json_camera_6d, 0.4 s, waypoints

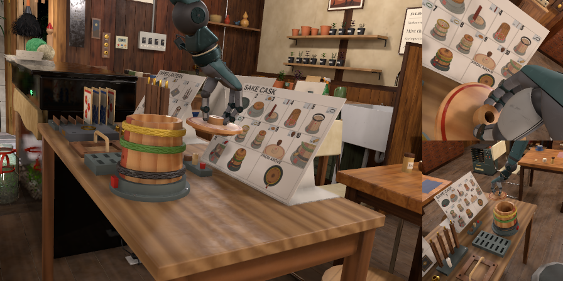R 14 -56 896, -22 94 28, 93 11 35, 28, tips 15 22 124, 21 65 125, 4 65 126. Base. Camera 323, 9 -98 -20
{"arm": {"position": [0.014, -0.056, 0.896], "rotation": [-0.293, -0.335, 0.895, 0.931, 0.112, 0.346], "gripper": 0.028, "thumb": [0.015, 0.022, 0.124], "index": [0.021, 0.065, 0.125], "middle": [0.004, 0.065, 0.126]}, "base": [0.000, 0.000, 0.000]}

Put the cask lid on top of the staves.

{"arm": {"position": [-0.072, -0.108, 0.905], "rotation": [-0.415, -0.332, 0.847, 0.887, 0.060, 0.458], "gripper": 0.013, "thumb": [0.016, 0.040, 0.120], "index": [0.020, 0.054, 0.122], "middle": [0.004, 0.058, 0.123]}, "base": [0.000, 0.000, 0.000]}
